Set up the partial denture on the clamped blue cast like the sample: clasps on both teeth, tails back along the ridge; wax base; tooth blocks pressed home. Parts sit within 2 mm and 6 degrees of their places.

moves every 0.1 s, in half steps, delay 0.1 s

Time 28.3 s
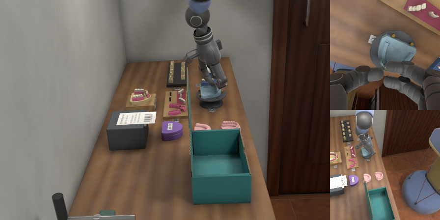C527 R534641572524596517467491594001t500486659i515510660m485509659e556509644

R502506499
R504512499
R503512497e494508496
R501512497500500500500i500499500e494508496
Re497506499
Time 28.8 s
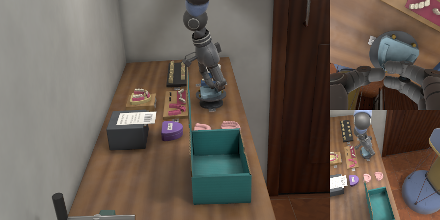C527 R534644572526596514470494595000t500489658i515508659m485509659e556512646

Rt500501499i500499500m500499500
R504498501
Rt500501500
hold
Rt500499500i500502500m500502500
Rt500496500i500506501m500506501
Rt500494500i500509501m500508501
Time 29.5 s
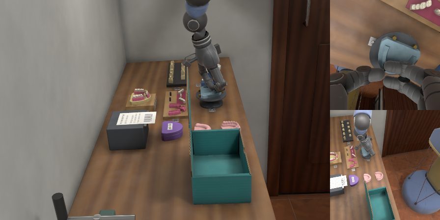C527 R534645572526596514470494595000t500488658i515508659m485508659e556512646

Rt500494501i500509502m500507501
hold
Ri500502500
hold
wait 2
R501498497499500504500
